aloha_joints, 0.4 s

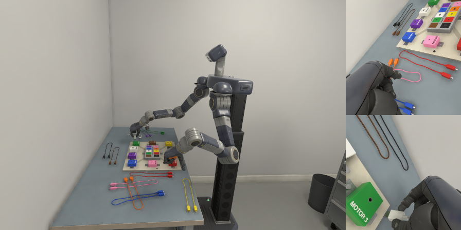R joints 38 45 -74 73 7 -62 21, 614 -251 871, 6 -40 -91, 99 15 0, 6, tips 17 30 125, 16 59 126, 7 45 64, -10 43 57, -21 41 52. L joints 94 33 -55 101 67 -102 -48, 357 373 964, -8 -11 -99, -82 57 0, 71, tips 15 12 123, 15 -104 124, 6 -44 74, -10 -40 66, -22 -39 60. Torso joints 653. Base. Camera 481 1235 1485, -12 -96 -27, -99 11 5
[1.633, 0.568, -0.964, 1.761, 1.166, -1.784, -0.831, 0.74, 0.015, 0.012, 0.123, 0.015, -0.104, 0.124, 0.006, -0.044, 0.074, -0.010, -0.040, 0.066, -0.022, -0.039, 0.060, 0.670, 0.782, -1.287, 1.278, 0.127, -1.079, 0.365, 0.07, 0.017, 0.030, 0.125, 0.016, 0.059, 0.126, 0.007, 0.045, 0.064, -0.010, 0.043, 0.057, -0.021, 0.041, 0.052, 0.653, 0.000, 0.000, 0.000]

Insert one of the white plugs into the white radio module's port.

[1.633, 0.568, -0.965, 1.760, 1.166, -1.783, -0.831, 0.74, 0.015, 0.012, 0.123, 0.016, -0.106, 0.124, 0.006, -0.044, 0.074, -0.010, -0.040, 0.066, -0.021, -0.039, 0.060, 0.777, 0.853, -1.435, 1.410, 0.418, -0.874, -0.074, 0.00, 0.018, 0.044, 0.121, 0.018, 0.045, 0.121, 0.007, 0.045, 0.063, -0.010, 0.043, 0.056, -0.021, 0.041, 0.051, 0.653, 0.000, 0.000, 0.000]
